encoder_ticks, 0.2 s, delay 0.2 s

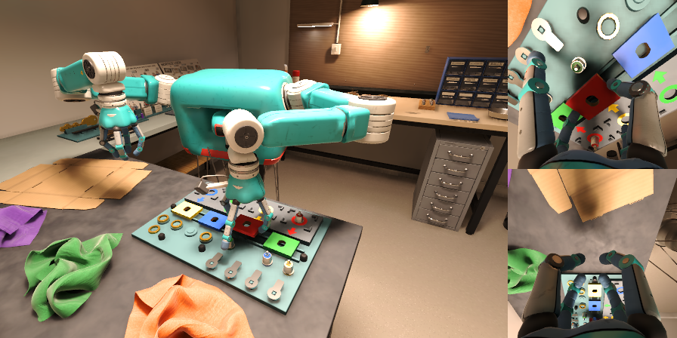R joints 97 47 -62 100 102 -102 -49, 446 -123 952, 1 -1 -100, -58 82 -1, 32, tips 0 -23 123, 23 0 123, 0 23 123, -23 0 123. L joints 84 60 -67 98 -87 92 -43, 501 245 853, 0 0 -100, -15 -99 0, 59, tips 0 36 123, 83 0 119, 0 -36 123, -80 0 119. Torso joints 305. Base. Camera 919 432 1221, -83 -33 -46, -36 93 -3
3157,2582,1344,3190,3204,888,1488,32,0,-23,123,23,0,123,0,23,123,-23,0,123,2999,2729,1289,3158,1059,3096,1556,59,0,36,123,83,0,119,0,-36,123,-80,0,119,305,0,0,2048

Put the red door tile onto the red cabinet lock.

3157,2582,1344,3190,3204,888,1489,33,0,-23,123,23,0,123,0,23,123,-23,0,123,2976,2845,1320,3257,1094,3104,1538,44,0,22,119,83,0,119,0,-17,117,-75,0,121,305,0,0,2048
